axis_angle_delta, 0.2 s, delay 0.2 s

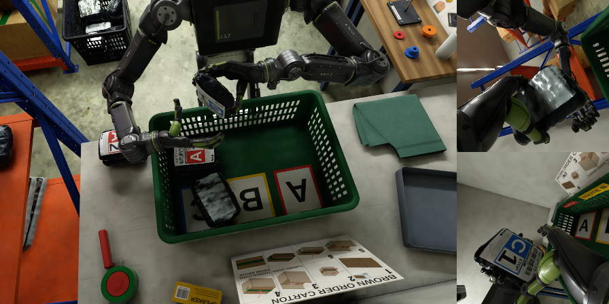R 396 -172 372, -58 73 36, 72 67 -19, 96, tips 15 -32 110, 21 125 111, 4 126 111, -13 126 108, -29 119 90. L 381 -126 424, 65 -75 -13, 73 67 -16, 96, tips 15 16 120, 21 -115 118, 5 -113 122, -12 -111 120, -28 -108 100. Base. Camera 835 -171 1087, -40 7 -91, 18 98 -1

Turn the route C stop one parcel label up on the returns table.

right position: -2.0 2.8 2.0; rotation: -0.97 -0.06 0.24 2.7; thumb: 0.0 0.0 0.0; index: 0.0 0.0 0.0; middle: 0.0 0.0 0.1; ring: 0.0 0.0 0.0; little: -0.1 0.2 -0.3
left position: 0.0 0.0 0.0; thumb: -0.5 -2.5 0.4; index: -0.1 1.3 0.4; middle: 0.0 1.2 0.2; ring: 0.1 1.1 0.3; little: 0.0 0.0 0.0
base: 0.0 0.0 0.0
